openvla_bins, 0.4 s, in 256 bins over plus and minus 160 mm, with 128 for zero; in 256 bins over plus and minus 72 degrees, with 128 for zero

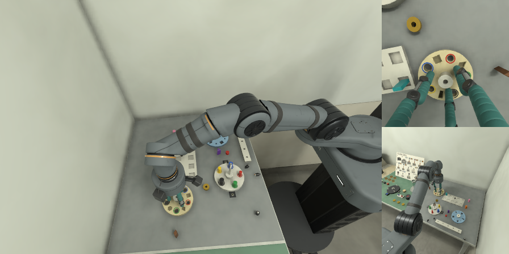R -52 267 684, 8 66 75, 57 58 -58, 48. Base. Camera 711, -9 -66 -74

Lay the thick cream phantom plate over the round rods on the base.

128 127 128 128 128 128 44 128 128 128
